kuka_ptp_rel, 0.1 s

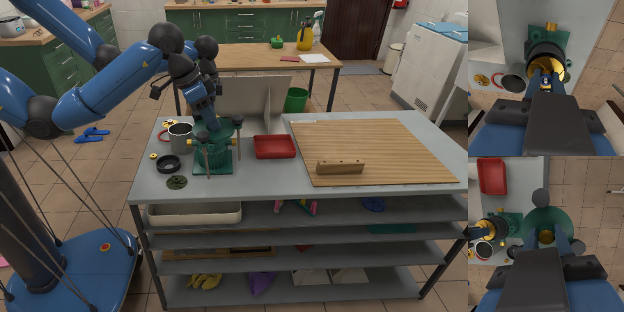R joints -14 34 89 0 -100 0, 671 -71 316, 38 10 -92, 24 -97 0, 36. L joints -6 37 67 0 -105 6, 642 160 211, -1 0 -100, 0 -100 0, 24. Torso joints 775. Base. Camera 729 -718 682, -1 80 -59, 100 0 -1

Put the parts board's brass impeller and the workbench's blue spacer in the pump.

R: GRIP(0.0)
L: PTP_REL {A1 0.00, A2 -0.10, A3 -1.27, A4 0.01, A5 1.38, A6 0.00}
L: GRIP(0.0)
